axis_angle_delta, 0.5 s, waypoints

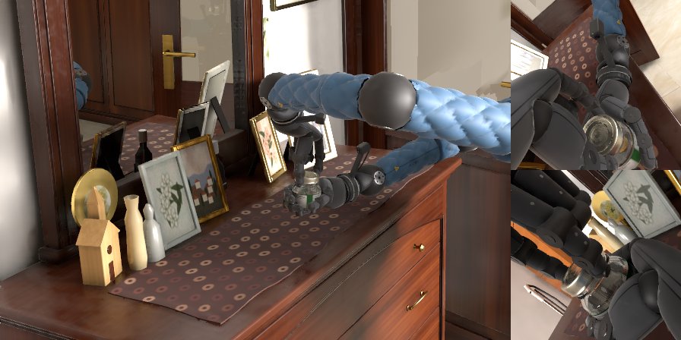R 516 313 106, -28 96 -3, 96 28 0, 15, tips 11 30 119, 26 68 123, 6 55 119, -14 43 56. L 526 276 155, 5 2 -100, -8 100 2, 29, tips 17 -14 124, 26 -75 125, 6 -44 75, -13 -40 67. Camera -296 1724 688, 52 -80 -30, -84 -53 -5

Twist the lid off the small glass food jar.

right position: 0.0 0.0 0.0; rotation: -0.67 -0.57 -0.47 0.1; gripper: 0.0; thumb: 0.9 4.2 -2.0; index: -0.1 -1.0 -0.1; middle: 0.0 -1.7 -0.8; ring: 0.0 0.0 0.0
left position: 0.0 0.0 0.0; gripper: 0.9; thumb: 0.6 -5.8 -2.6; index: -0.5 5.3 -3.1; middle: 0.0 0.0 -0.5; ring: 0.0 0.0 -0.5
